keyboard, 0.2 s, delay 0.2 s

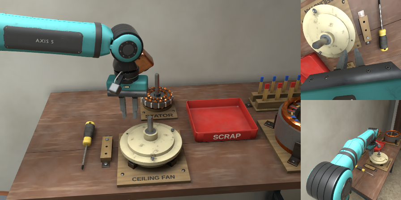R -75 522 751, 0 100 0, -100 0 7, 21. Camera 639, -1 53 84, 100 3 0

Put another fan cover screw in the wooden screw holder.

> d37 f17 s2 e16
